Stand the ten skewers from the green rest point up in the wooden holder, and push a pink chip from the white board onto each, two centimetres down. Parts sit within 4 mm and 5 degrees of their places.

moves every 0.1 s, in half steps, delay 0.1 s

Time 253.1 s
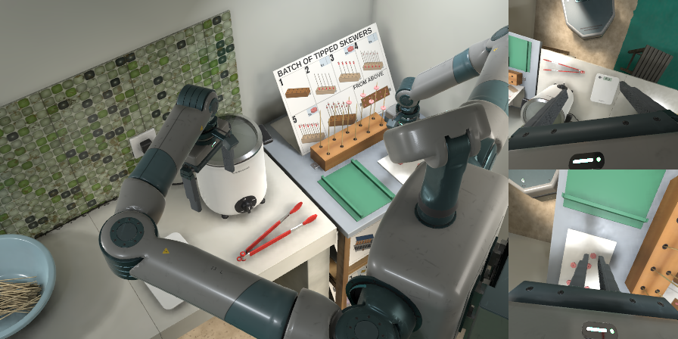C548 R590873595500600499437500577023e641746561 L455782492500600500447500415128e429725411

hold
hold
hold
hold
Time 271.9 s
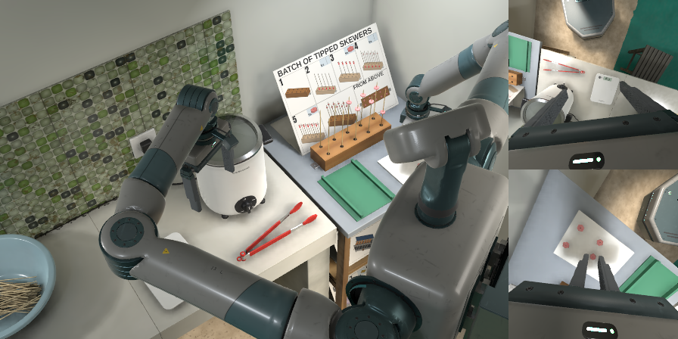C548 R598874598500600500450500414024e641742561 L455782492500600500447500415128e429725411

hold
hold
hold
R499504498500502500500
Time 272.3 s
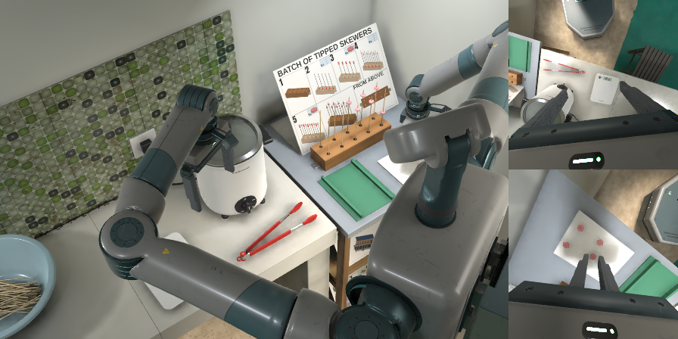C548 R598874598500600500450500414024e641742561 L455782492500600500447500415128e429725411

R500514500
R498522501500504500500
R499528498
R499524498
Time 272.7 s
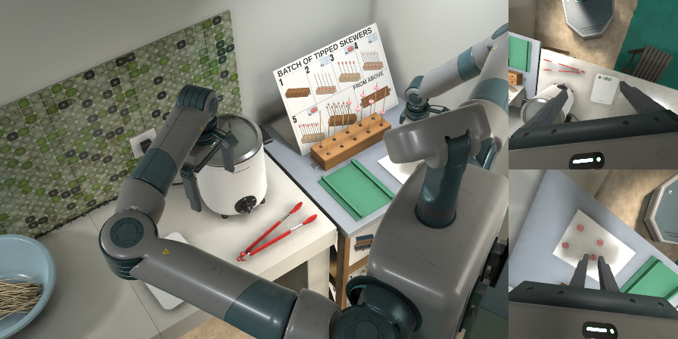C548 R598876598500600500449500414024e641744561 L455782492500600500447500415128e429725411

R499518498
hold
hold
hold
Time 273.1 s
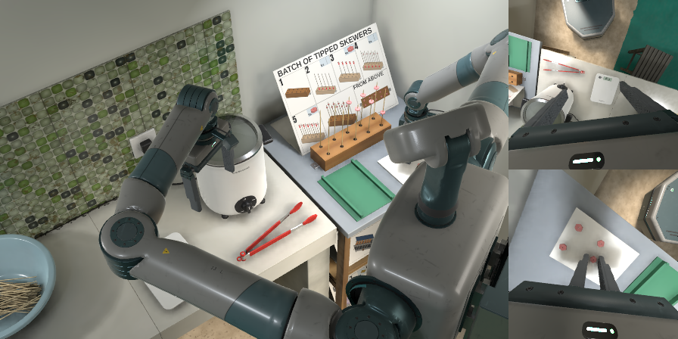C548 R598880598500600500448500415024e641749561 L455782492500600500447500415128e429725411

R501498498500500500496
hold
R501498498500500500496
R499498496500500500496
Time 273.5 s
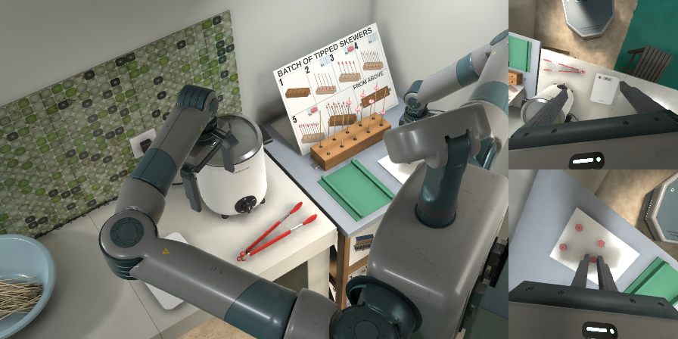C548 R598880598500600500448500415020e641749561 L455782492500600500447500415128e429725411

hold
R499496496500500500496
R501496498
R501496498500500500496
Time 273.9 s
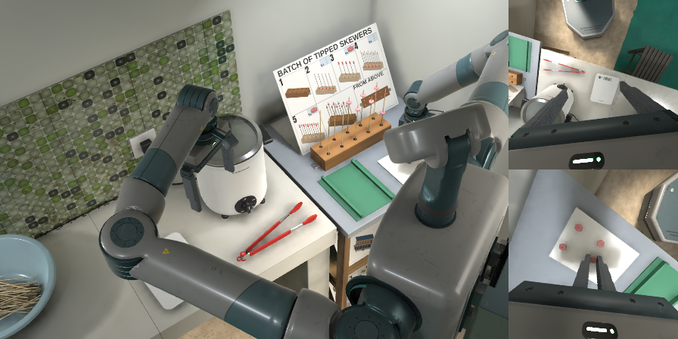C548 R597880598500600499448500415015e641749561 L455782492500600500447500415128e429725411

R501498498500500500505
hold
hold
hold
hold
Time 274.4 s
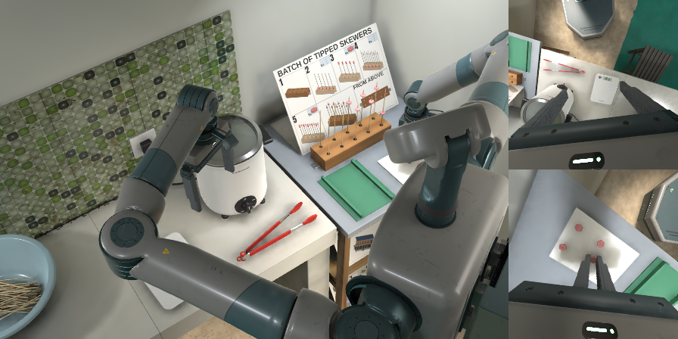C548 R598880598500600499448499415014e641749561 L455782492500600500447500415128e429725411

hold
hold
hold
hold
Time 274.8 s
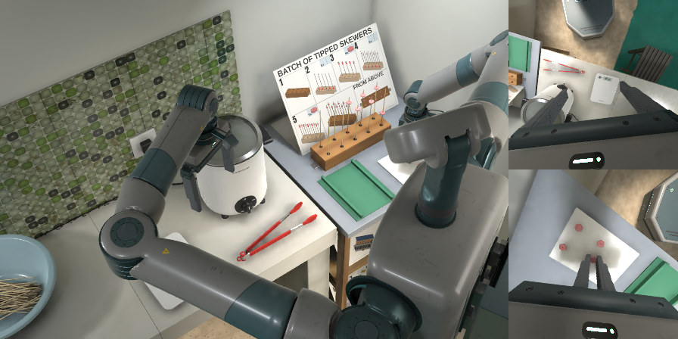C548 R598880598500600499448499415014e641749561 L455782492500600500447500415128e429725411

hold
hold
hold
hold
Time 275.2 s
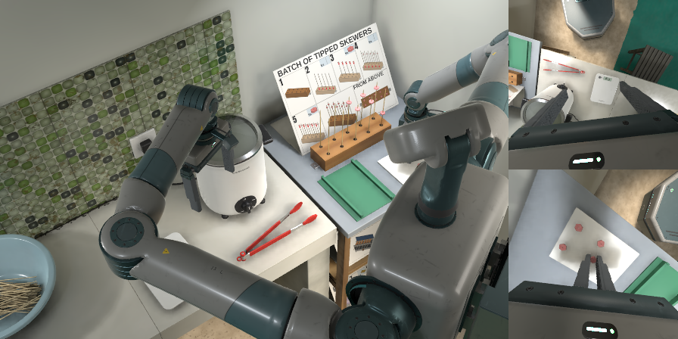C548 R598880598500600499448499415014e641749561 L455782492500600500447500415128e429725411

hold
hold
hold
R501490498
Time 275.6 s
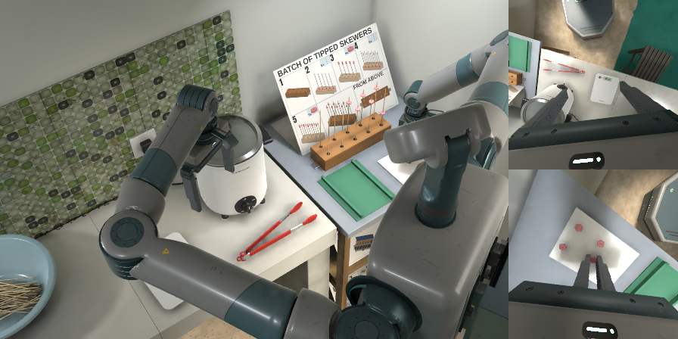C548 R598880598500600499448499415014e641749561 L455782492500600500447500415128e429725411

R501480496
R500458492503502503500
R500436485504504505500
R496406476503506510500
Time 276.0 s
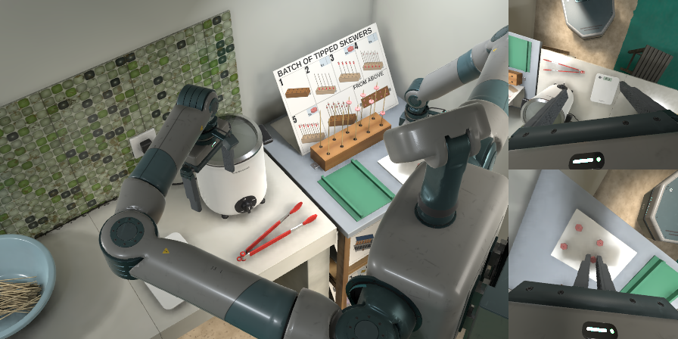C548 R597876598499600500447500415014e641746561 L455782492500600500447500415128e429725411

R490384470503508512500
R477368469504512513500e498364484
R463364473504514513500e501372475
R446368486501516512500e501400475
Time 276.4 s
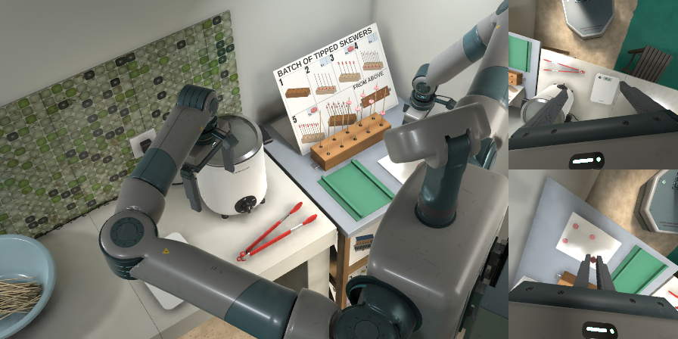C548 R595856593493600504443499418014e640723560 L455782492500600500447500415128e429725411

R429378499501516510500
R411392516497514505500
R398406530496514501500
R399428538495512497500
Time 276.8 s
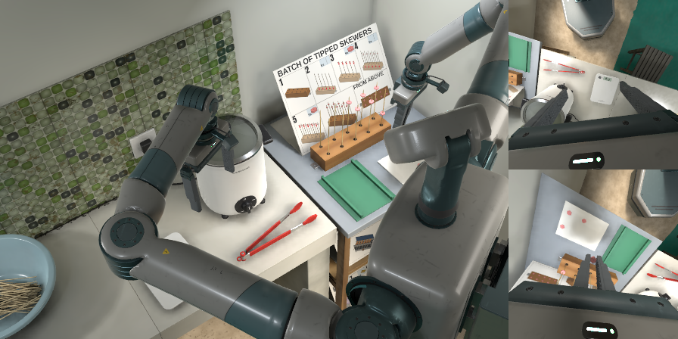C548 R582836594488599505436496424014e640708557 L455782492500600500447500415128e429725411

R403448539497510497500e493592529
R411462539497508497500e502648531
R425472535499508496500e507692525
R441480533499508496500
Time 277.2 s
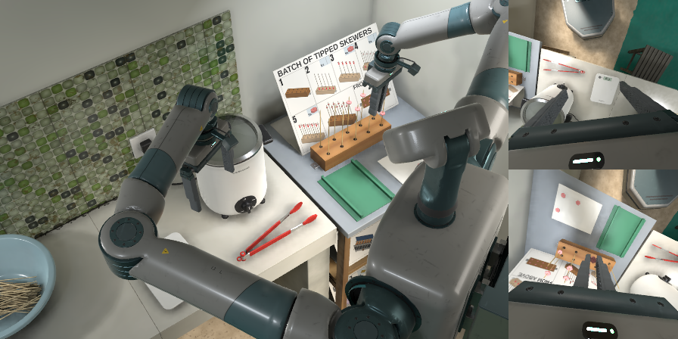C548 R565827601491600502431495427014e639721560 L455782492500600500447500415128e429725411

R446486531501508496500
R446490529500506494500
R438494532500506492500
R425498537500506492500
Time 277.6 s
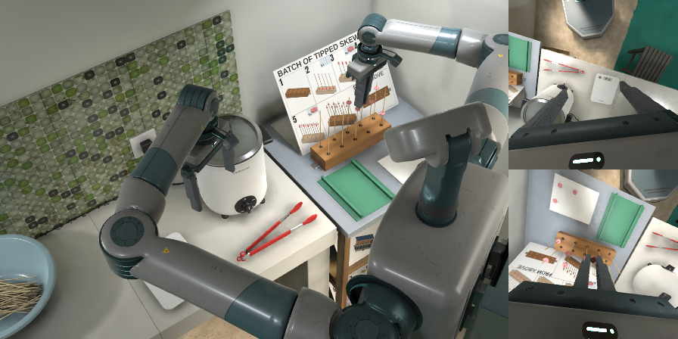C548 R556824607493600501428496431014e636754563 L455782492500600500447500415128e429725411

R418500541500506492500
R418504541500504492500
R427508537500504494500
R447510527503502495500
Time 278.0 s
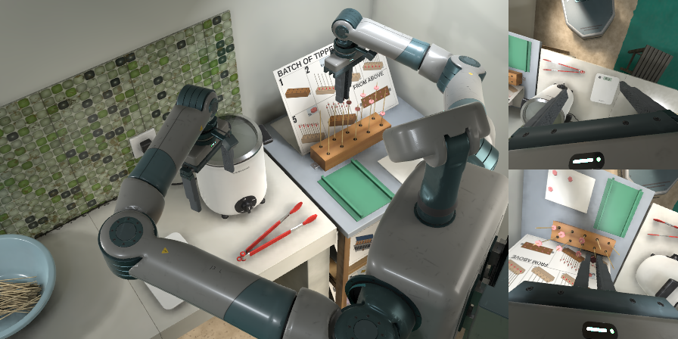C548 R542825615498600499425498433014e615772566 L455782492500600500447500415128e429725411

R469508517503502497500
R488504508
hold
R499498498
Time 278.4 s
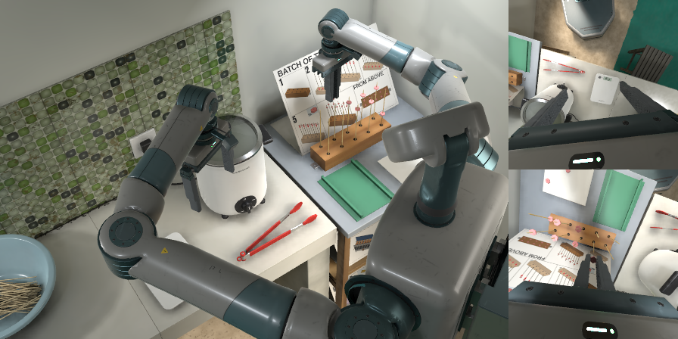C548 R536827618500600500425500434014e604775568 L455782492500600500447500415128e429725411

hold
hold
hold
hold
hold
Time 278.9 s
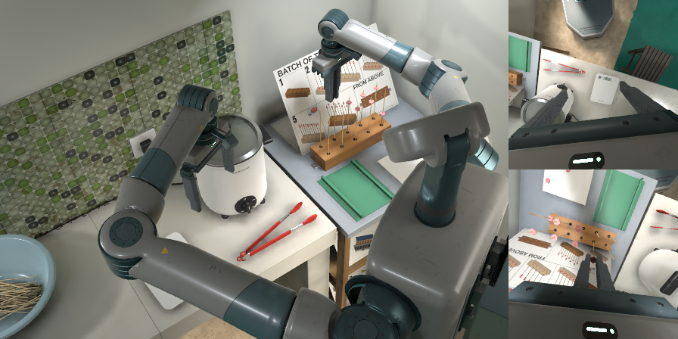C548 R536827618500600500425500434014e604775568 L455782492500600500447500415128e429725411

hold
R506500492
R509502489
R515502486
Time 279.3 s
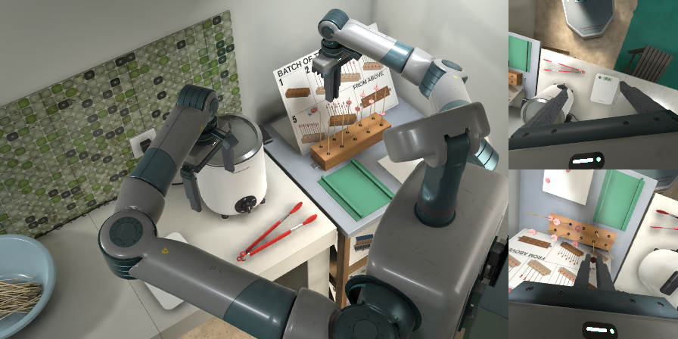C548 R536827618500600500425500434014e605775568 L455782492500600500447500415128e429725411

R516504483
R515504486
R509506489
R504506493
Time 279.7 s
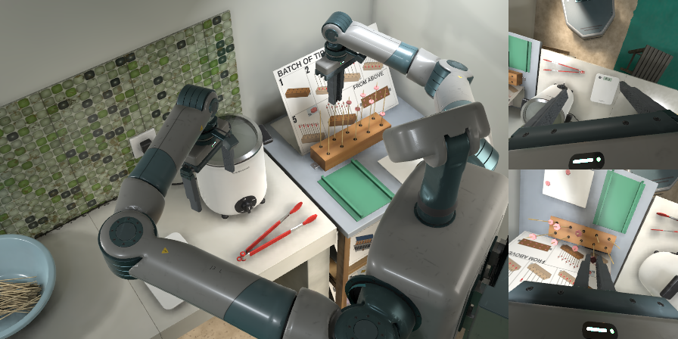C548 R539828616500600500425500434014e608775567 L455782492500600500447500415128e429725411

R501506496
hold
R501502498
hold
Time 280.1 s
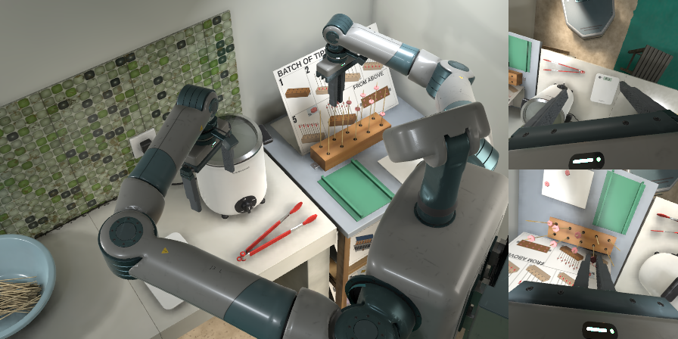C548 R539829615500600500425500434014e609775567 L455782492500600500447500415128e429725411

hold
hold
hold
R501496498
R501492498500502500500
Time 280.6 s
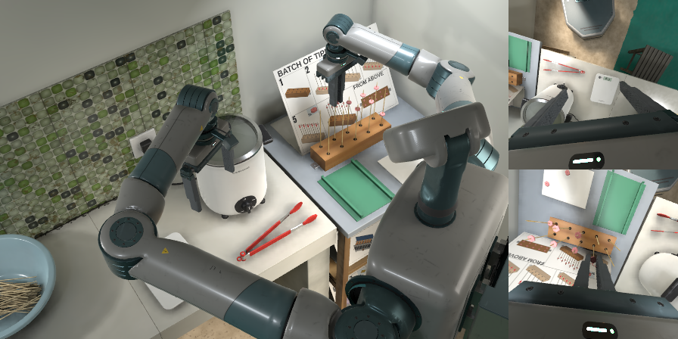C548 R539830615500600500425500434014e609775567 L455782492500600500447500415128e429725411

R499486498500514500500
R500484500500530500500
R499484504500552500500
R500490508500570500500
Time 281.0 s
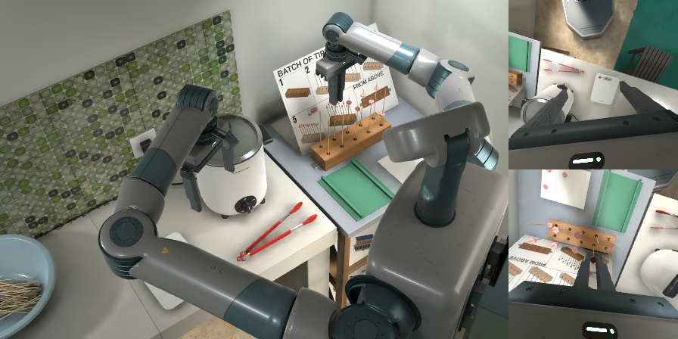C548 R539828615500600500420500440014e608775567 L455782492500600500447500415128e429725411

R499494511500582500500
R498496509500584500500
R500496506500572500500
R502496506502554499500e488500503
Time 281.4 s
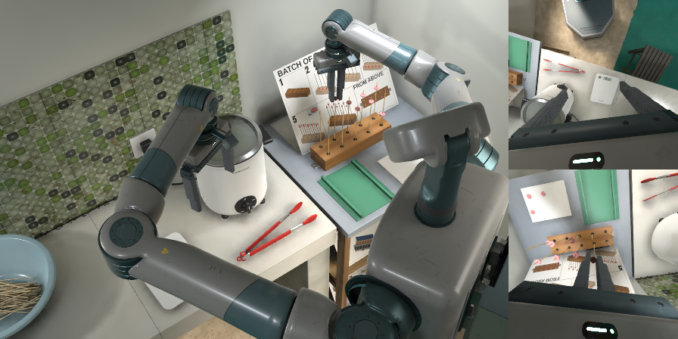C548 R539827617500600500402500481014e606777567 L455782492500600500447500415128e429725411

R501498502502532499500
R502496499
hold
hold
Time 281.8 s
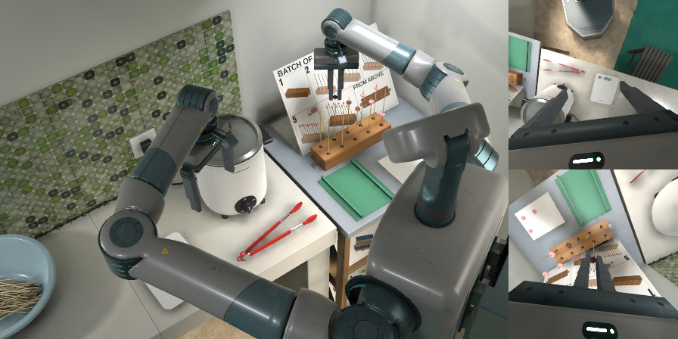C548 R539827619500600500400500506014e605777567 L455782492500600500447500415128e429725411

R501498496500500500500
hold
hold
hold
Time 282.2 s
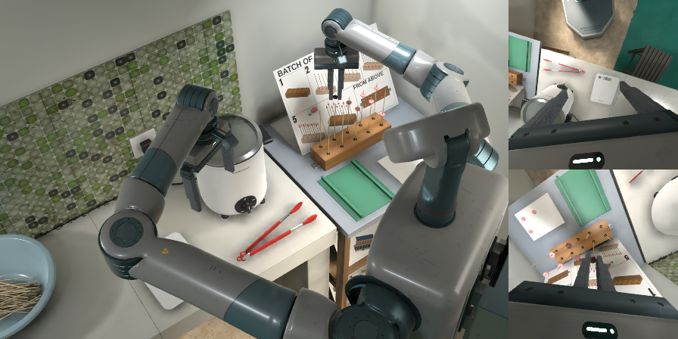C548 R539827618500600500400500506014e605777567 L455782492500600500447500415128e429725411

R501496498
hold
R501498496
R501500489
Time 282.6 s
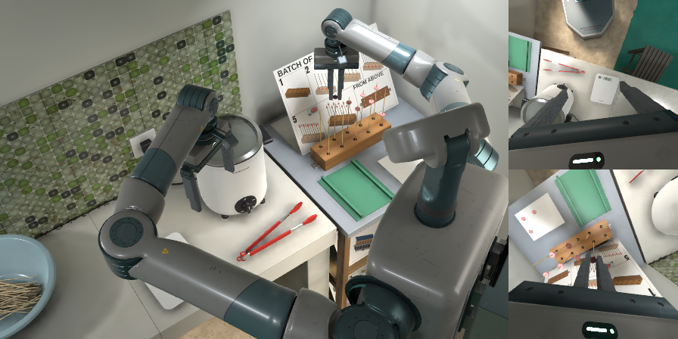C548 R539827619500600500400500506014e605777567 L455782492500600500447500415128e429725411

R502502483
R502502477
R502504479
R502504485498502501500
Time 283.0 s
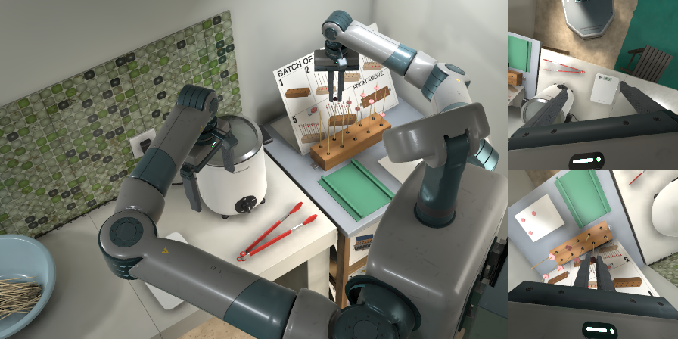C548 R539828617500600501400500506014e607777567 L455782492500600500447500415128e429725411

R502506491
R501506496
R501506496
hold
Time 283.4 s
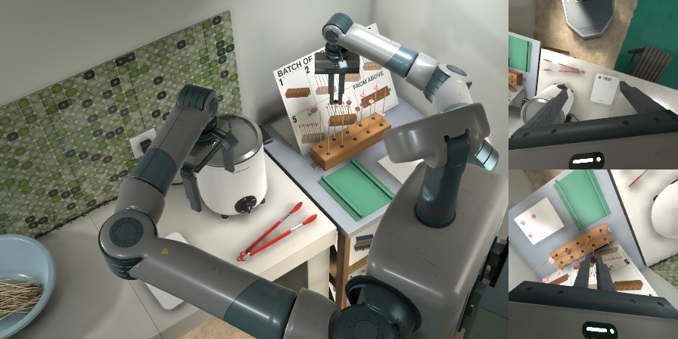C548 R539829615500600500400500507014e607778566 L455782492500600500447500415128e429725411

R501500496
hold
hold
hold
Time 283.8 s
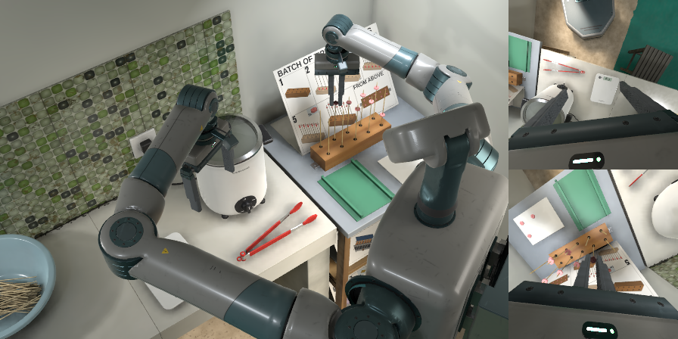C548 R539830615500600500400500507014e607778566 L455782492500600500447500415128e429725411

R500502500
R498504501
R498506501
R499504498
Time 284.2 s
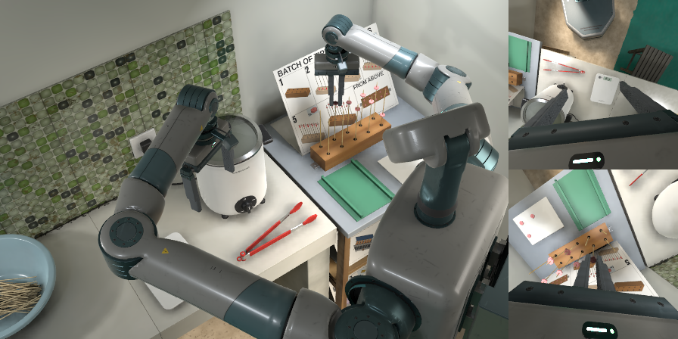C548 R539831615500600499400500507014e607778566 L455782492500600500447500415128e429725411

R502502493
R506498490
R504498491
R502498493500500500510
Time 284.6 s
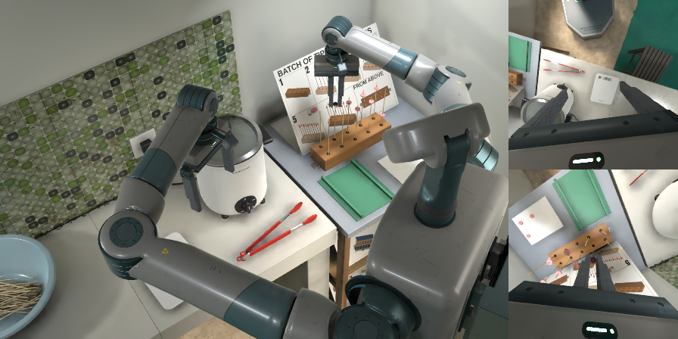C548 R539831615500600500400500507014e607779566 L455782492500600500447500415128e429725411

R501498496500500500509
hold
hold
hold
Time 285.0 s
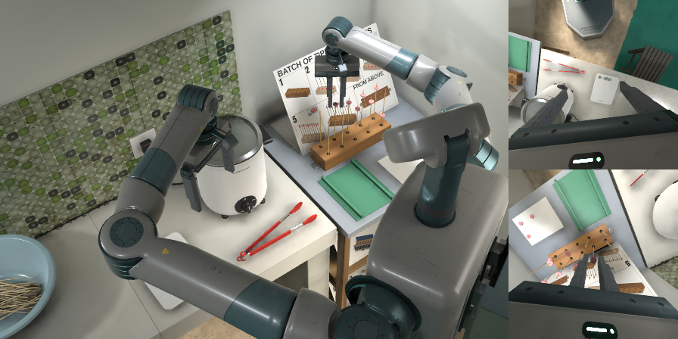C548 R539831614500600500400500507023e608779566 L455782492500600500447500415128e429725411

R501490498
R501486498
R501480498
R501480498
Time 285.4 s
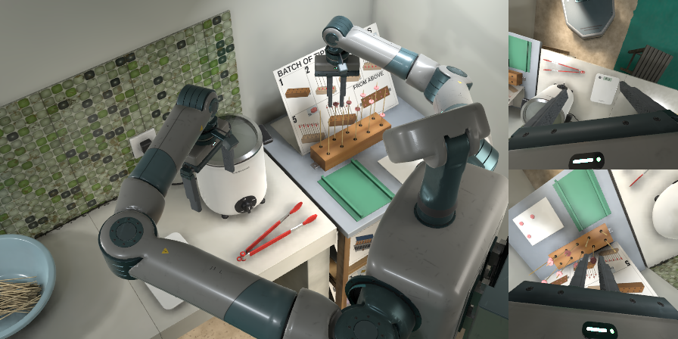C548 R539831615500600500400500507023e608779566 L455782492500600500447500415128e429725411

R501484498
hold
hold
hold
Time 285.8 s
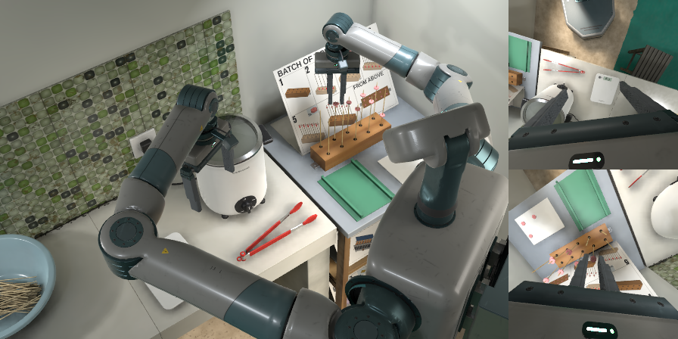C548 R539828615500600500400500507023e608778566 L455782492500600500447500415128e429725411

hold
hold
R501496496
hold
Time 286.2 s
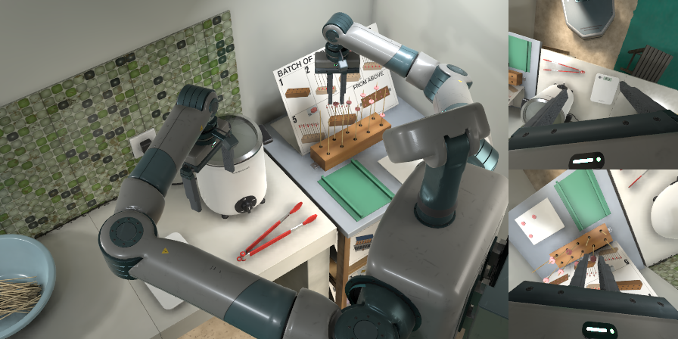C548 R539828615500600500400500507023e608778566 L455782492500600500447500415128e429725411

R501496496500500500488
hold
hold
hold
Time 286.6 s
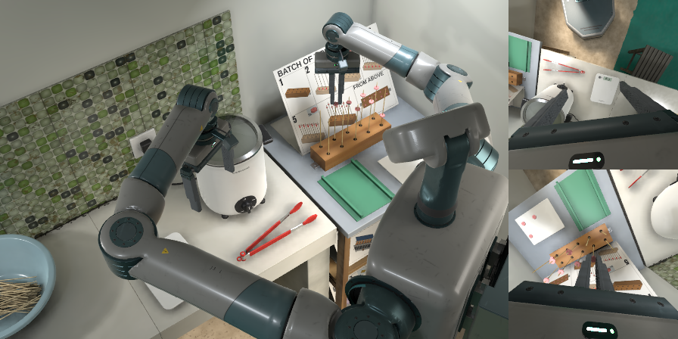C548 R539828614500600500400500507011e608778566 L455782492500600500447500415128e429725411

R501498498
R502502501
R501508504
R501516502
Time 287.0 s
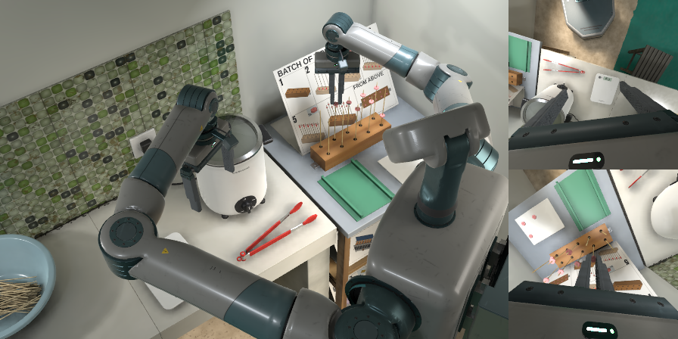C548 R539828615500600500400500507011e608778566 L455782492500600500447500415128e429725411

R500520500
R501518498502498499500
R501518496
R501524496
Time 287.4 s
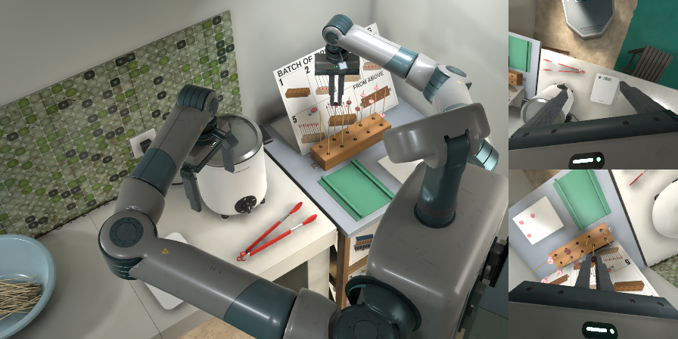C548 R539831615500600500400500507011e607778566 L455782492500600500447500415128e429725411

R501528496
R501532496
R501534496
hold
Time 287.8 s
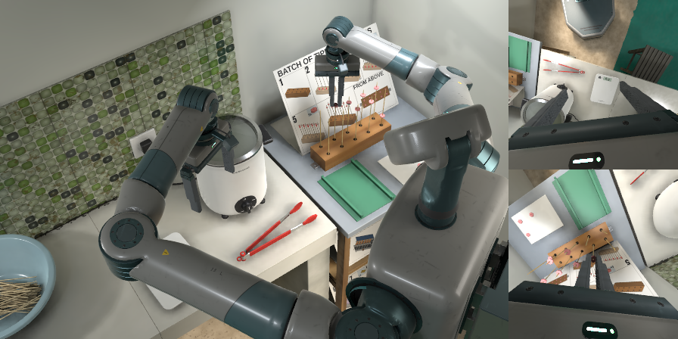C548 R539831615499600501400499506011e607779566 L455782492500600500447500415128e429725412

hold
hold
hold
hold
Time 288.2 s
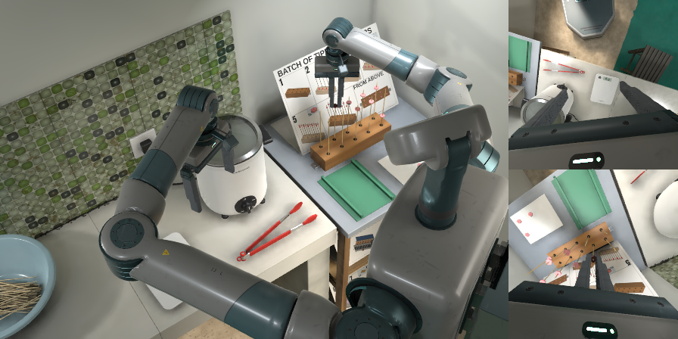C548 R539832615499600501400499506011e607779566 L455782492500600500447500415128e429725412

hold
hold
R502522493
R502524493
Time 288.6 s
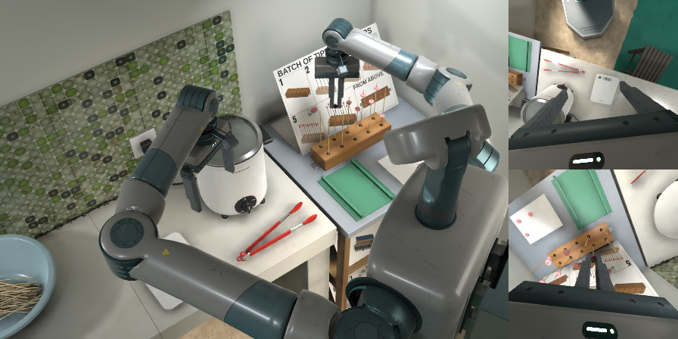C548 R539833615500600501400499506011e607780565 L455782492500600500447500415128e429725412

R502524493
hold
hold
R501520496
